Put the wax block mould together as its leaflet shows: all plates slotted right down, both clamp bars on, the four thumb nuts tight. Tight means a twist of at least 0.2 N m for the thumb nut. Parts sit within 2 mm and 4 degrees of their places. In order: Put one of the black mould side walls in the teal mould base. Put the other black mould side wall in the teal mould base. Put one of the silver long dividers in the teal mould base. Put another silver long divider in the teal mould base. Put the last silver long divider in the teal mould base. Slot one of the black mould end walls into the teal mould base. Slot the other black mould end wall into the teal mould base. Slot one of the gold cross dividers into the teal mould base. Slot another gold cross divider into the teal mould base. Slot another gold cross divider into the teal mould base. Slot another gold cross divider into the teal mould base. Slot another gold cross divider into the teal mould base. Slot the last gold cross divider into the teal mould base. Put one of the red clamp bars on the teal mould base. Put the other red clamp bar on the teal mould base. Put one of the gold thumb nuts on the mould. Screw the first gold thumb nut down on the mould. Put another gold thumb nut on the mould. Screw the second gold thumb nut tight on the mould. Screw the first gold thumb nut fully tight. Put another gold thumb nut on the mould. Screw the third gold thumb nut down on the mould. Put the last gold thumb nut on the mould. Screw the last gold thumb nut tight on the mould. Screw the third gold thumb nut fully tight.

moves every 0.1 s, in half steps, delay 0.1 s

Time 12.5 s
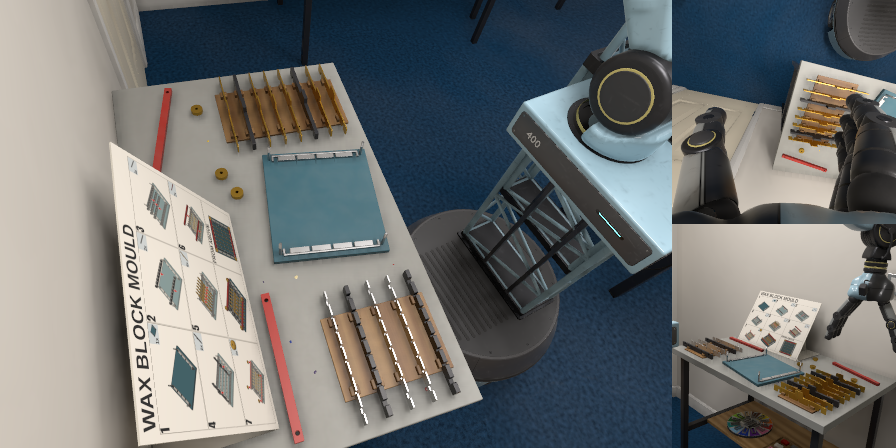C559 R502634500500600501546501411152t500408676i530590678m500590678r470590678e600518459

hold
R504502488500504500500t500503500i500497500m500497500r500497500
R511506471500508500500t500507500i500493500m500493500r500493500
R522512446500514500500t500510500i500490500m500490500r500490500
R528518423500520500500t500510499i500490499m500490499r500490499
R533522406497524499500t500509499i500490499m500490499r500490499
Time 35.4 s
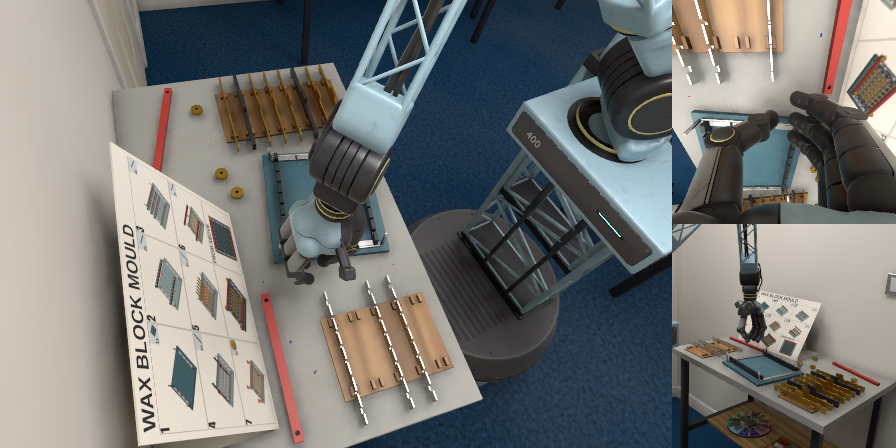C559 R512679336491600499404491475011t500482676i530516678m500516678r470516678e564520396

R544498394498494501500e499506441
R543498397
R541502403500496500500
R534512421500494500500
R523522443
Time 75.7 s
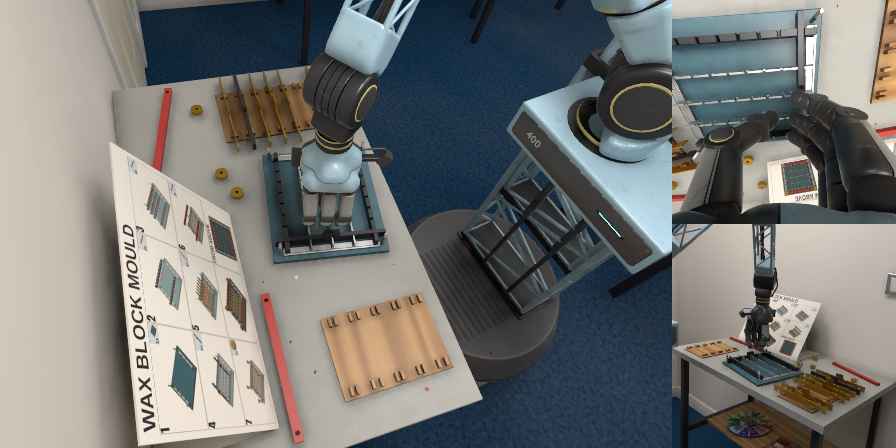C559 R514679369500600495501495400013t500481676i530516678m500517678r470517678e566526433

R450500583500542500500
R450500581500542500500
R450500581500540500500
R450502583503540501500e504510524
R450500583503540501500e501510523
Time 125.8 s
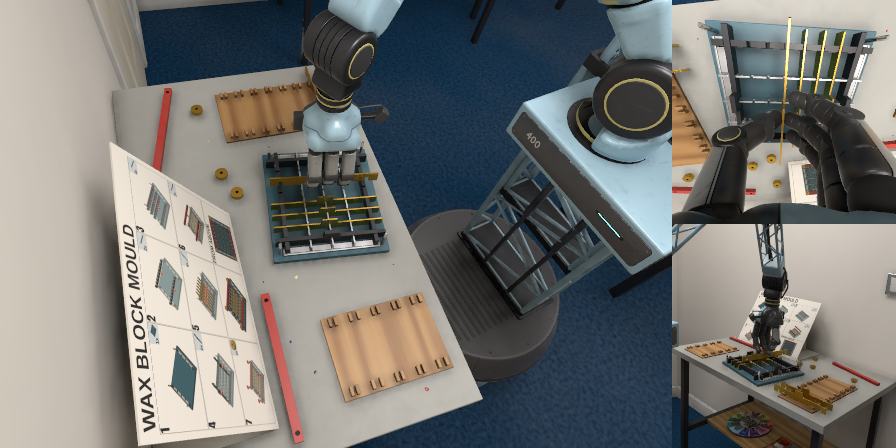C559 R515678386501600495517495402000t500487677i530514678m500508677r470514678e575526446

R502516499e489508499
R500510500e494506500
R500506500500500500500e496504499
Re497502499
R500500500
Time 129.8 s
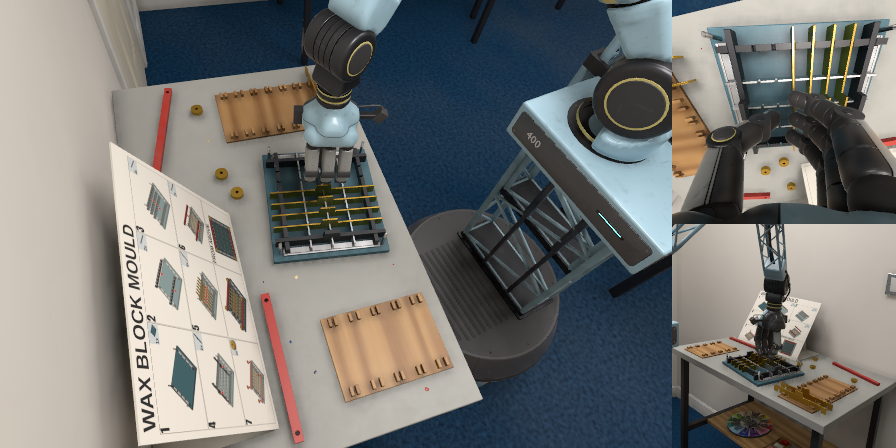C559 R515679393499600495502495400009t500483676i530514678m500516678r470514678e575526447

R496500588500552500500
R496500588500552500500
R497500590500552500500
R496500588500552500500
R496500588502552499500e522494516
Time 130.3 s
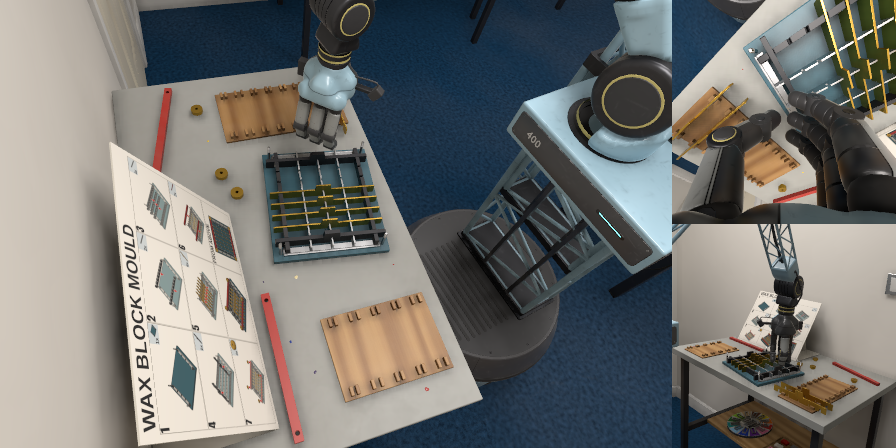C559 R514679417497600495455494411007t500484676i530514678m500514678r470514678e584522451

R496500588502552499500e522496514
R497500590500552500500
R497500590500552500500
R496498588502550499500
R495500584502550499500
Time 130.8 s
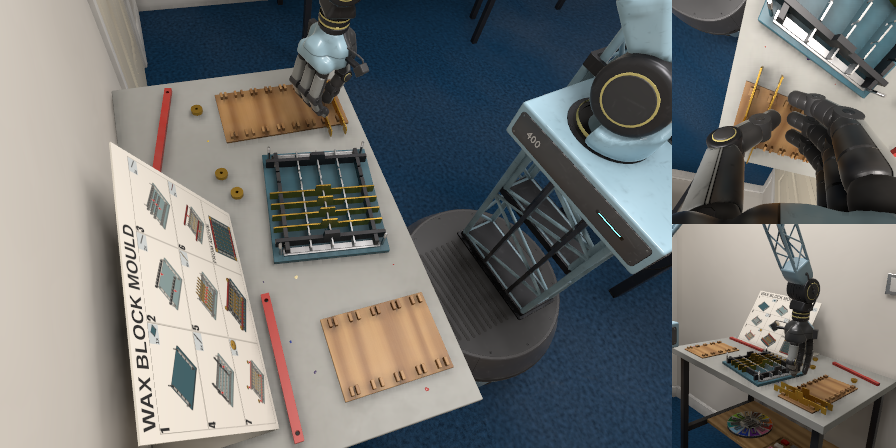C559 R513679441496600497419494442007t500484676i530514678m500514678r470514678e590521455

R497506571500544500500
R499512553500534500500
R498518532503520501500
R498518513
R502514506e492510509
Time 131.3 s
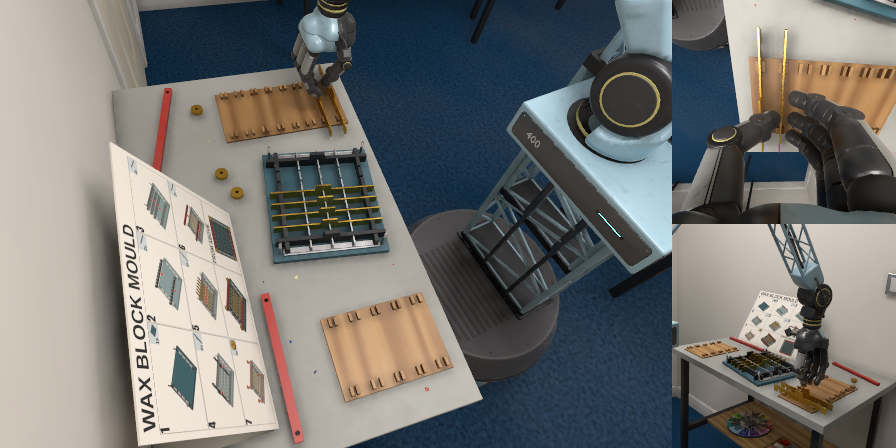C559 R512682456495600498405494470007t500484676i530514678m500514678r470514678e589523457

R501510502500500500500e497508510
R500508500
hold
R500502500
hold
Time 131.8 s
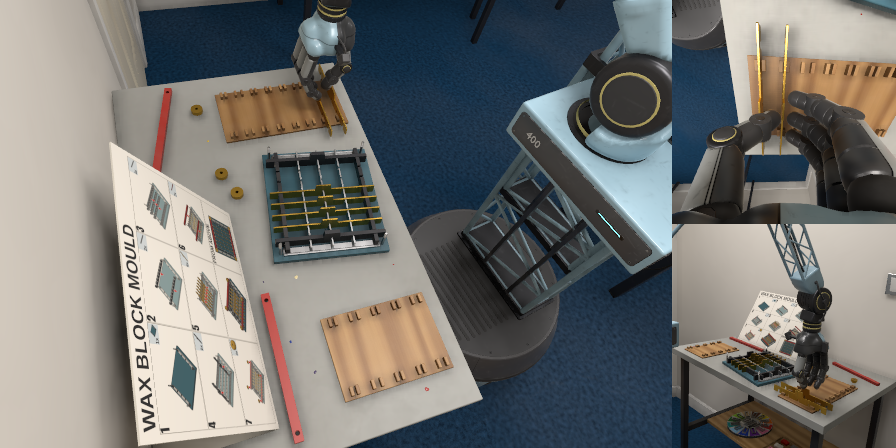C559 R513684456495600499405495470007t500484676i530514678m500514678r470514678e588524458

hold
hold
R500512500
R500522500
R500524500
R500518500
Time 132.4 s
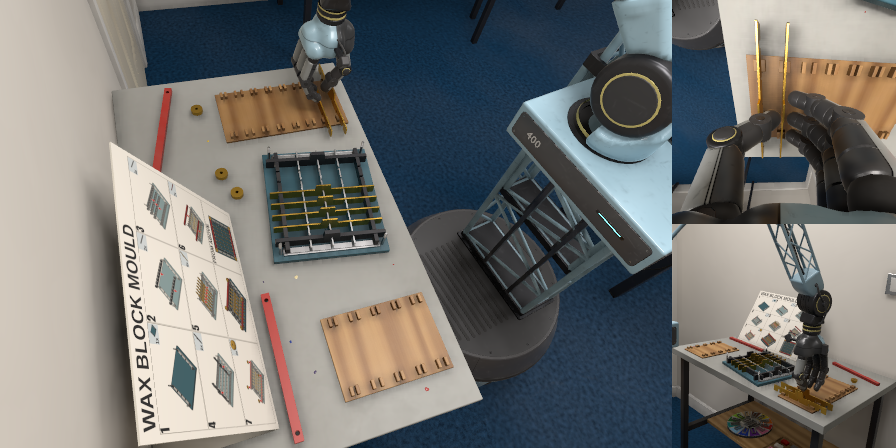C559 R512687456495600498405495470007t500484676i530514678m500514678r470514678e587526459

R500514500
R500510500
R502506499
hold
hold
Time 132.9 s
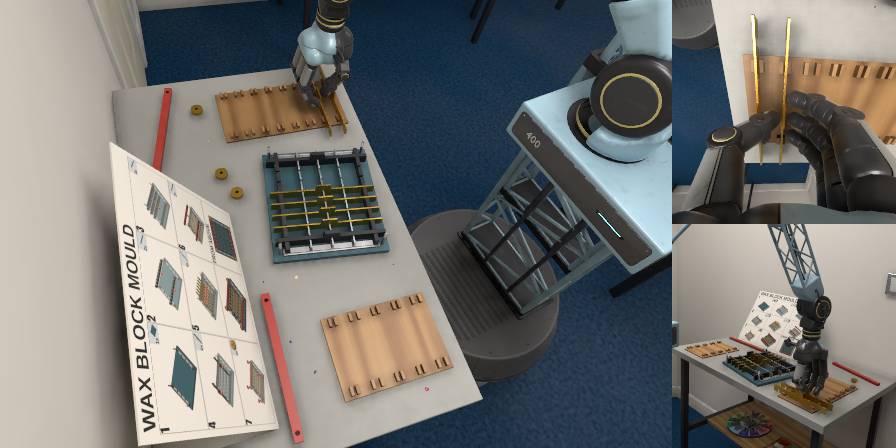C559 R512690456495600499405494470007t500484676i530514678m500514678r470514678e584527459

R500500500
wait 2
Rt500503500m500492497
hold
Rt500503500
Rt500503500m500495498
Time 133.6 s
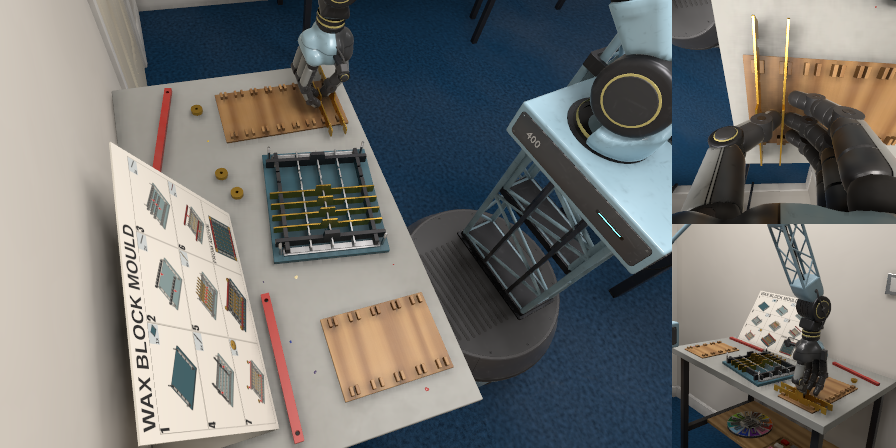C559 R512690456495600499405495470001t500485676i530514678m500509676r470514678e584527459

Rt500505499m500493497
Rt500506499m500490496
Rt500507499m500489496
Rt500507498m500488495
Rt500507497m500487494
hold
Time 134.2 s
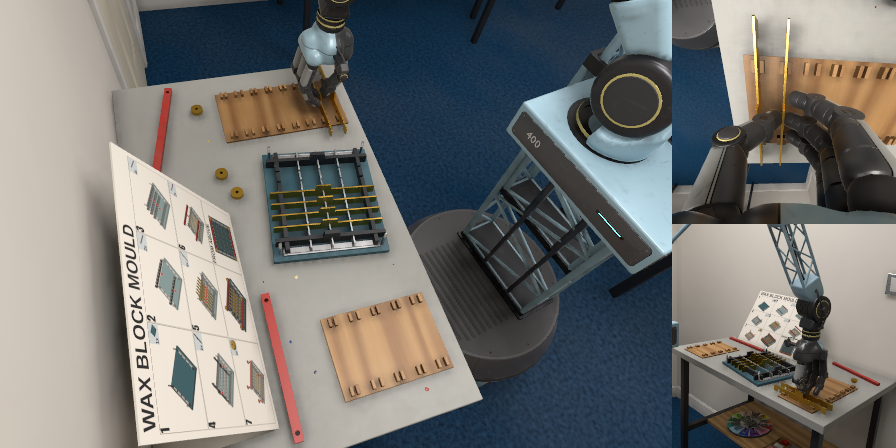C559 R513690456495600499405495470000t500487677i530514678m500508677r470514678e584527459

hold
R500482500
R500462500
R499438498
R499426492500496500500
R500440470500480500500
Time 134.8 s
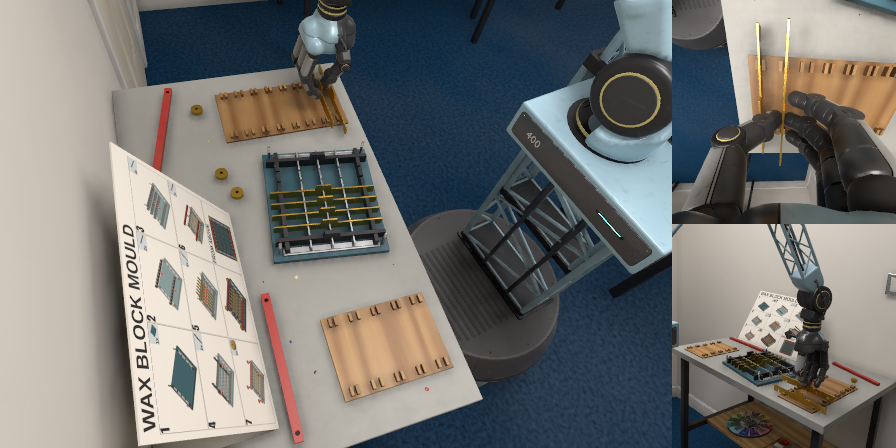C559 R512681456495600499405494469000t500487677i530514678m500508676r470514678e589523457

R503466448499464498500e518486496
R501488430499454498500e504498499
R502496421500448500500e495502498
R502498415500446500500
R503498416500446500500
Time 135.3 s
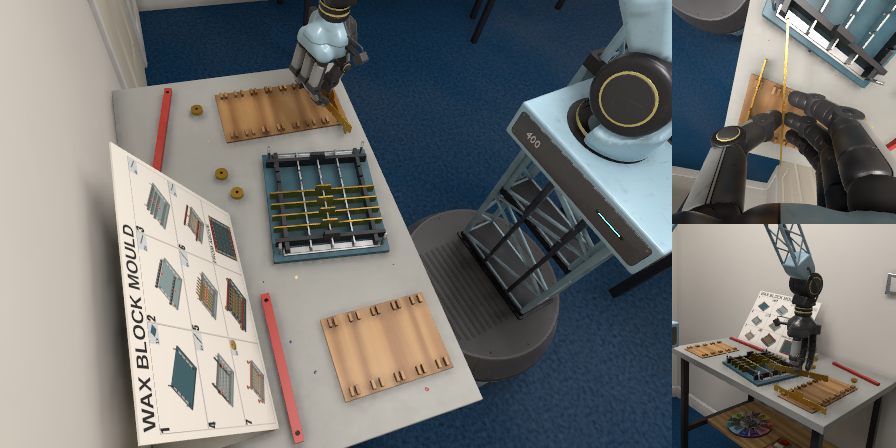C559 R513674439496600498423495436000t500487677i530514678m500508676r470514678e593519455

R503500416500446500500
R503500416498446501500
R503500416497446499500
R503500416499446498500e477514500
R503498416500446500500e474516498
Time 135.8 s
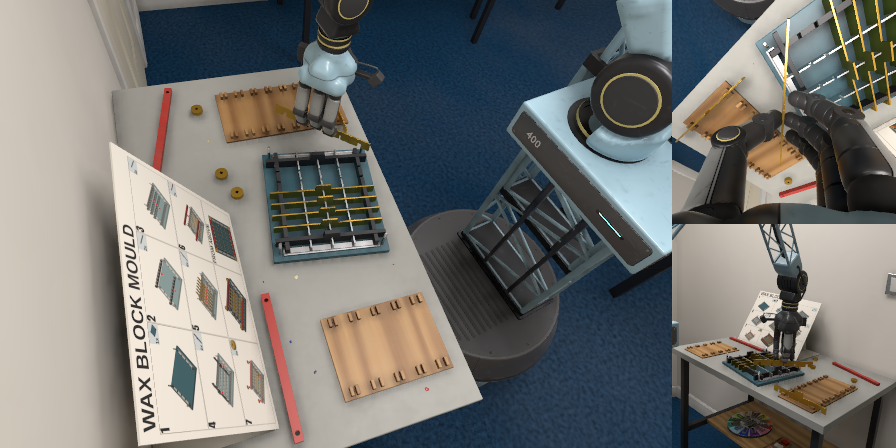C559 R514674417498600496464495407000t500487677i530514678m500508676r470514678e588520452

R503498416500446500500
R502500421498448501500
R502504427497452499500
R503514446499464498500
R501524466500478500500
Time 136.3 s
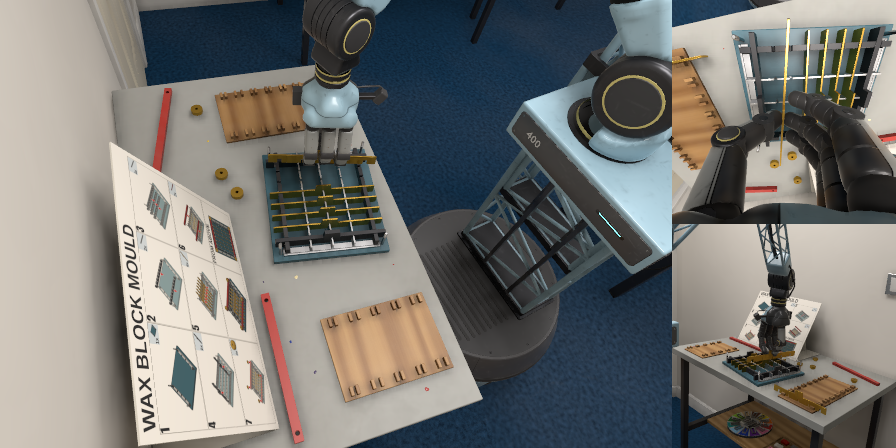C559 R514675396500600495511495401000t500487677i530514678m500508676r470514678e580524451

R500528483
R501522496498498501500
R502514499
R500508500
R500504500
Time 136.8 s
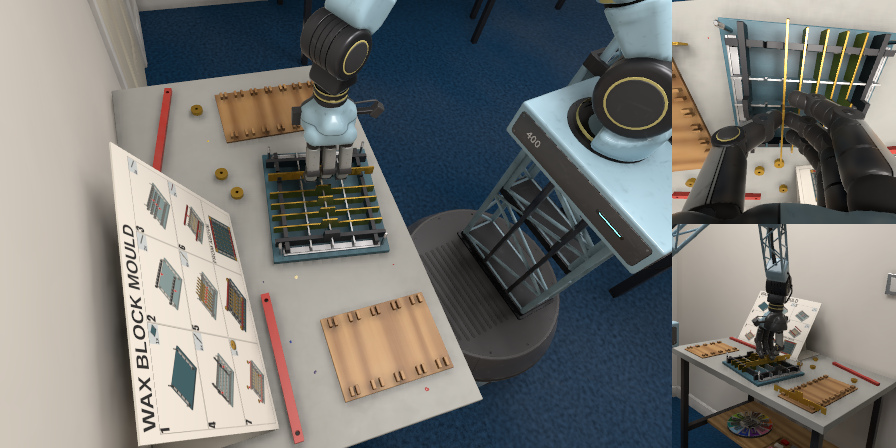C559 R514681393501600495517495402000t500487677i530514678m500508676r470514678e574528450

R500504500
hold
hold
hold
R501502502
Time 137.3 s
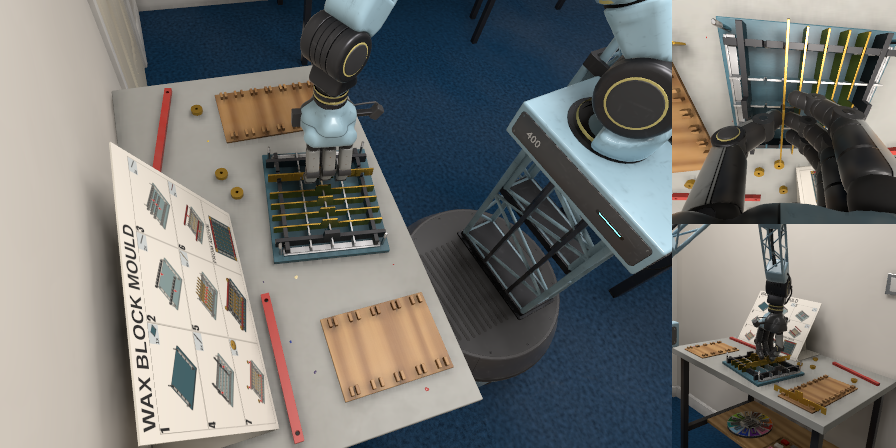C559 R514682393501600495517495402000t500487677i530514678m500508676r470514678e573529450

R501504504500502500500
R501508502
R500512500
R500514500e490510501
R500514500e490510501
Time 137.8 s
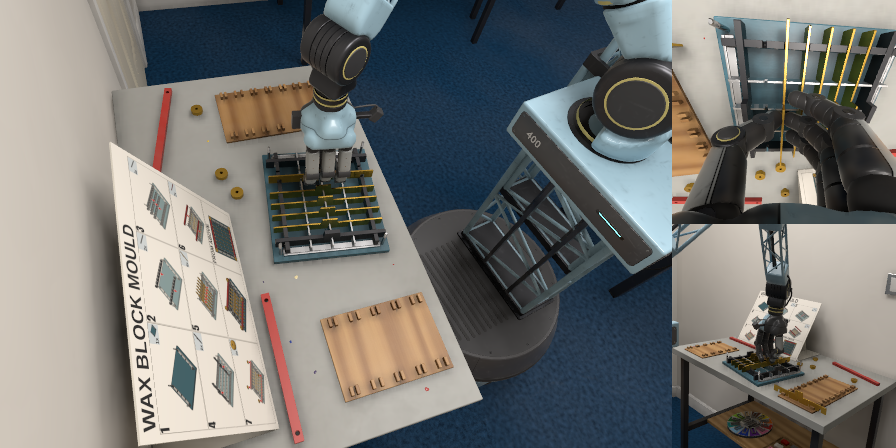C559 R514684393501600495516495401000t500487677i530514678m500508676r470514678e572530449

R500512500e491508499
R501510497e493506498
Re497502497
hold
R500500500t500500499m500496498
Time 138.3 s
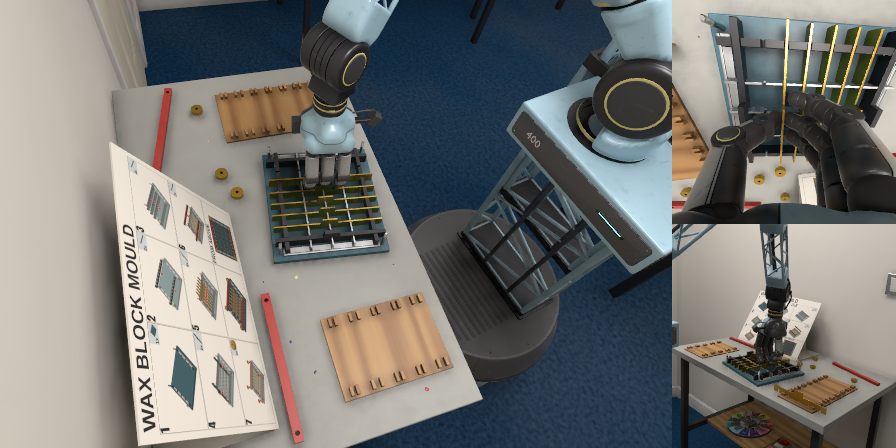C559 R514686393501600495516495401000t500487676i530514678m500508676r470514678e570531449

Rt500501498m500494497
Rt500495499m500504500
Rt500494499m500508501
Rt500493499m500509501
R500500500t500497501m500507502
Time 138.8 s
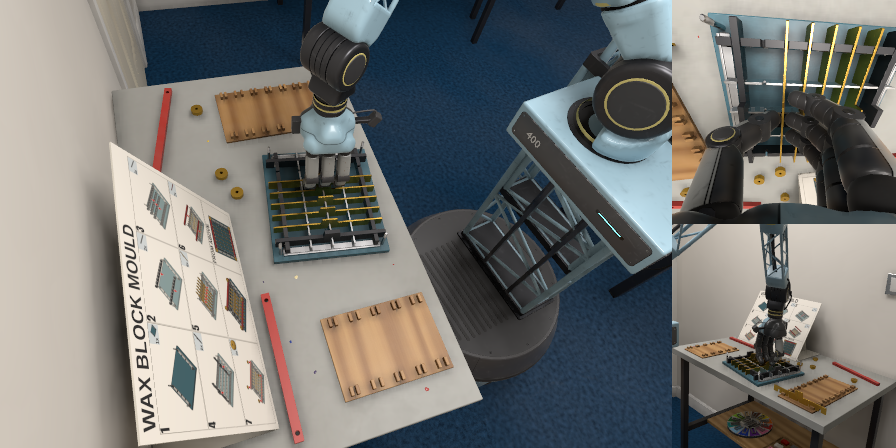C559 R514686393501600495516495401007t500482675i530514678m500512676r470514678e570531449

Rt500501501m500508503
Rt500503501m500506503
Rm500505503
Rt500502500m500503503
hold
hold
